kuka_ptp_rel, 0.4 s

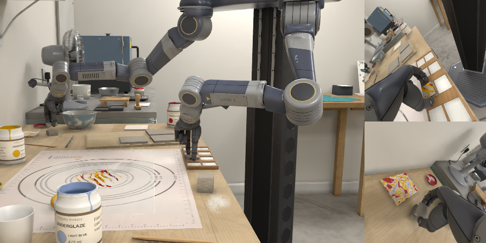R joints 70 57 -58 48 10 -77 76, 403 -707 913, 0 0 -100, -21 -98 -1, 33, tips 15 22 124, 23 70 125, 6 70 125, -10 42 57, -22 41 51. L joints 29 44 -95 95 77 -73 -66, 277 -32 886, 0 0 -100, 62 78 0, 46, tips 15 -16 125, 24 -77 125, 6 -78 125, -10 -40 66, -22 -40 59. Torso joints 672. Base. Camera 1186 841 1206, -69 -70 -17, -71 70 0

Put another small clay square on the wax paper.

R: PTP_REL {A1 0.81, A2 1.20, A3 -1.17, A4 1.54, A5 1.54, A6 -1.64, A7 -0.07}
R: GRIP(18.4)
R: SET_ring({ring_x 0.4, ring_y 1.0, ring_z -0.9})
R: SET_little({little_x -0.6, little_y 1.3, little_z -0.4})
L: PTP_REL {A1 0.15, A2 0.61, A3 0.65, A4 0.69, A5 0.56, A6 -0.81, A7 0.40}
L: GRIP(45.5)
L: SET_little({little_x 0.3, little_y 0.5, little_z 1.2})
